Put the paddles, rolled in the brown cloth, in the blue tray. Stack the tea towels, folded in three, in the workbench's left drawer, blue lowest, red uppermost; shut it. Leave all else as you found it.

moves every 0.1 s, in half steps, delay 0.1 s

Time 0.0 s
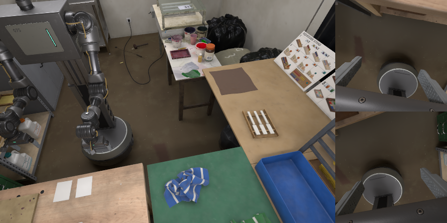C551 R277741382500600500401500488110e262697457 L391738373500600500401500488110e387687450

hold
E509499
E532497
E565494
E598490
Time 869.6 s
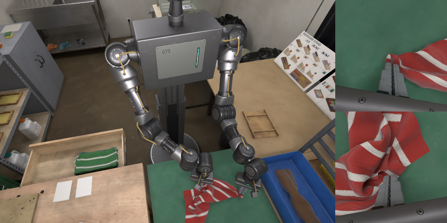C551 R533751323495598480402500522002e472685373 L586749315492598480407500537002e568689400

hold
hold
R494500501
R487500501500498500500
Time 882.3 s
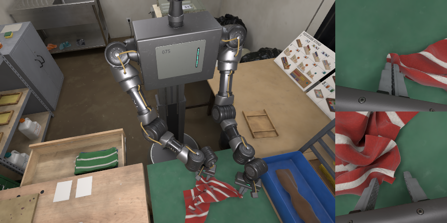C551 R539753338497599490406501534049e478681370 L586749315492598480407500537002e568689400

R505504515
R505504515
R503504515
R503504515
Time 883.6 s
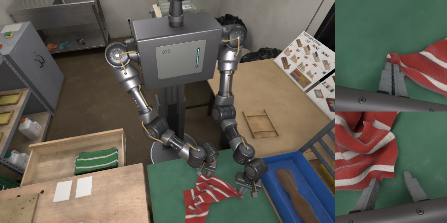C551 R541753343497599490406501534049e479682373 L586749315492598480407500537002e568689400

R506504501502500502485
R508504502
R508504500500498500484
R506504499e508488490
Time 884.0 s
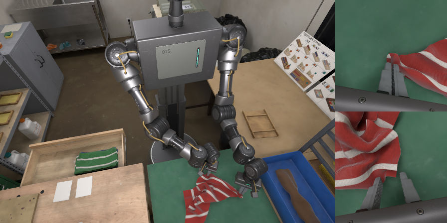C551 R543753343497599490406500534030e480681373 L586749315492598480407500537002e568689400

R504504501502500500495e511486488
R506504499
R504504499500500502495
R504504499
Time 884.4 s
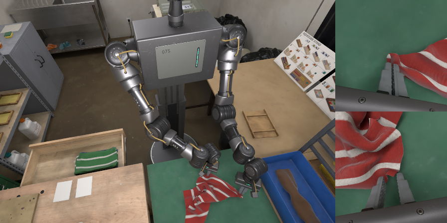C551 R544753342497599490406500534018e482679371 L586749315492598480407500537002e568689400

R502502500502500500495e506492493
R504502499
hold
Re504492491
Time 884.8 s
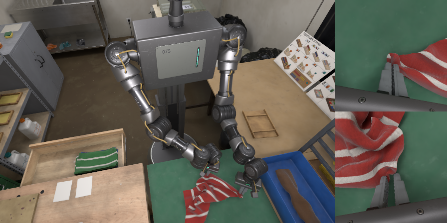C551 R544753342497600491406500534012e483678370 L586749315492598480407500537002e568689400

Re508486483
R502502498500500500494
R505500497500500500494
R504500499500500502495
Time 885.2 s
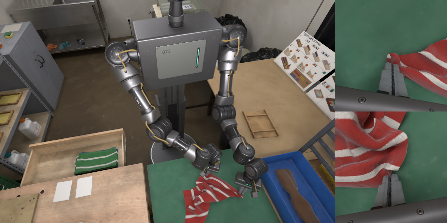C551 R545753342497600491406500534003e484676368 L586749315492598480407500537002e568689400

R502500498
R500498500498500500500
R498492500496498501500
R494488499493496503500
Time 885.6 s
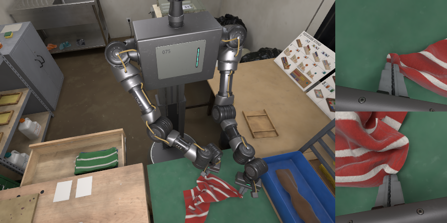C551 R545753342496599489406500533002e484676368 L586749315492598480407500537002e568689400

R492486498491496502500
R492486500491496502500
R494486501491496502500
R494488501493496503500
